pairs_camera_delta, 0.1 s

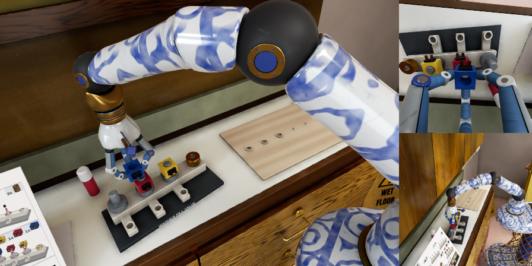R -169 82 610, 10 78 62, -99 10 3, 34, tips 0 -28 145, 23 14 146, -17 10 145. Base. Camera 562, -9 -78 -62

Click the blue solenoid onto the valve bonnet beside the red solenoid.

position x=-35 y=+20 z=-19 rotation rx=-0.4 ry=-2.6 rz=-1.4 grip=-15 thumb thumb_x=+0 thumb_y=+28 thumb_z=-14 index index_x=-32 index_y=-23 index_z=-23 middle middle_x=+29 middle_y=-16 middle_z=-20 | base forward=+0 left=+0 turn_left=+0.0
